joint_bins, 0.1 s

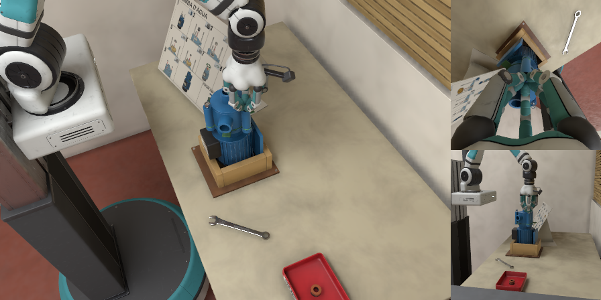R joints 20 18 118 3 47 163, 477 -143 282, -4 6 -100, -99 10 4, 6, tips 0 -11 146, 11 -3 146, 6 10 146, -7 8 145, -11 -4 146. Torso joints 749. Base. Camera 230 -786 973, 17 60 -78, 93 -37 -8

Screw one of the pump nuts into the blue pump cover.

128 128 128 128 128 89 7 128 126 129 129 127 129 130 129 129 127 130 129 126 127 129 128 128 128 128
